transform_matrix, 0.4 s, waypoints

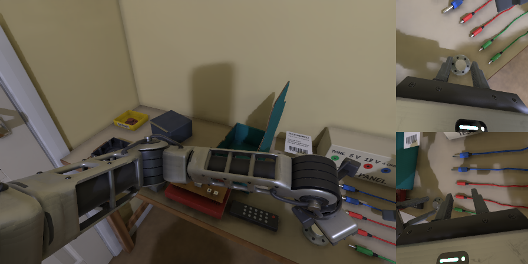R 479 -246 84, 43 42 -80, 34 -90 -28, 42. L 427 -115 48, 34 -38 -86, -74 -67 0, 42. Base. Head 26 36. Camera 119 38 446, 73 36 -59, 44 -90 0
right matrix: 0.835 0.340 0.432 0.479 0.150 -0.897 0.415 -0.246 0.529 -0.282 -0.801 0.084; gripper: 0.042
left matrix: 0.575 -0.743 0.343 0.427 -0.638 -0.670 -0.380 -0.115 0.512 0.000 -0.859 0.048; gripper: 0.042
base: 0.000 0.000 0.000
head: 0.455 0.629

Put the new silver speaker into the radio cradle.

left matrix: 0.575 -0.742 0.343 0.426 -0.638 -0.670 -0.380 -0.114 0.512 0.000 -0.859 0.024
